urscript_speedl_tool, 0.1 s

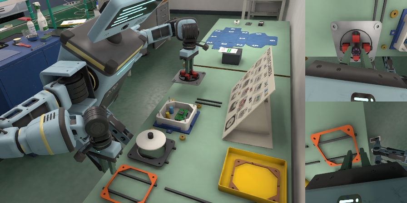R -197 632 562, 1 100 1, -91 0 42, 24. L 153 569 1163, 0 100 0, -62 0 -78, 27. Base. Camera 700, -4 55 84, 100 7 0

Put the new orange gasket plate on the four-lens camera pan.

speedl(in_tool([-0.004, -0.002, 0.030, 0.00, 0.00, 0.00]), a=5) # right
rq_move(200) # right
speedl(in_tool([0.000, 0.000, 0.000, 0.00, 0.00, 0.00]), a=5) # left
rq_move(254) # left
set_base([0.000, 0.000, 0.00])
